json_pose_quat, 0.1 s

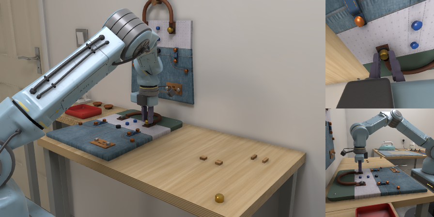R 646 80 43, 0 0 -100, 9 100 0, 18. Camera -172 -667 393, 74 62 -27, 64 -77 -1
{"arm": {"position": [0.646, 0.080, 0.043], "rotation": [0.000, -0.046, -0.999, 0.000], "gripper": 0.018}}

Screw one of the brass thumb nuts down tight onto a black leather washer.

{"arm": {"position": [0.642, 0.081, 0.042], "rotation": [0.000, -0.223, -0.975, 0.000], "gripper": 0.000}}
